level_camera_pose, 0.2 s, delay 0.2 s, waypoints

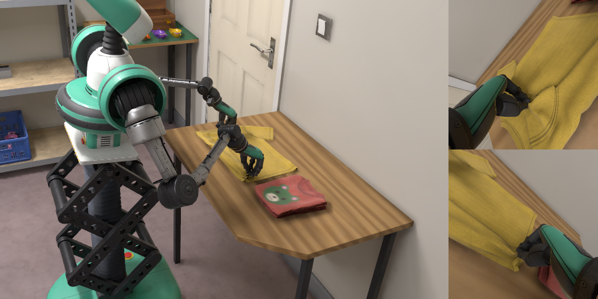R 147 1001 1540, 1 100 0, 89 -1 46, 0, tips 15 44 124, 22 51 126, 3 46 125, -13 47 121, -28 49 109. L 60 1001 1836, -5 100 -2, -100 -5 -8, 0, tips 13 -44 124, 22 -52 126, 7 -50 125, -13 -47 122, -28 -49 109. Base. Camera 1799, 3 51 86, 100 -5 0
R537750635501600500589499546000t500500500i500500500m500500500r500500500l500500500 L515750709495600498400495492000t500500500i500500500m500500500r500500500l500500500 B500500500

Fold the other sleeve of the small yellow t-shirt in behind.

R537752635501600500589499545000t506540474i496473486m502488494 L515752709495600498401495492000t509458473i496527486m498512493
